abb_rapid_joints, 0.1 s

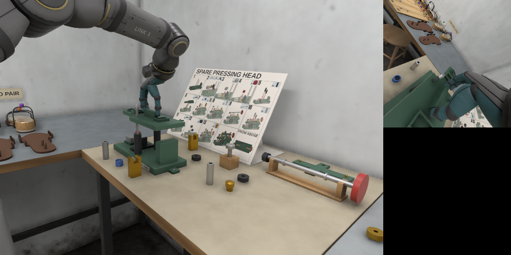R joints -29 45 -19 59 52 68 -92, 555 277 973, 12 0 -99, -3 100 0, 57, tips 16 9 105, 19 75 106, 3 82 105. Torso joints 512. Base. Camera 164 -355 1117, 63 73 -25, 76 -65 3
MoveAbsJ [-29.3,45.3,-18.8,58.6,51.5,67.9,-92.4], vmax, fine, tool0;
g_MoveTo 56.9;
Set_thumb [16.4,8.8,105.0];
Set_index [19.0,75.0,105.9];
Set_middle [3.0,81.6,105.0];
Set_torso [511.6];
Set_base [0.0,0.0,0.0];

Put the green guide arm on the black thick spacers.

MoveAbsJ [-29.2,46.1,-17.8,61.4,52.2,65.1,-94.9], vmax, fine, tool0;
g_MoveTo 41.8;
Set_thumb [18.9,40.1,97.9];
Set_index [17.3,47.8,102.5];
Set_middle [3.0,81.8,105.0];
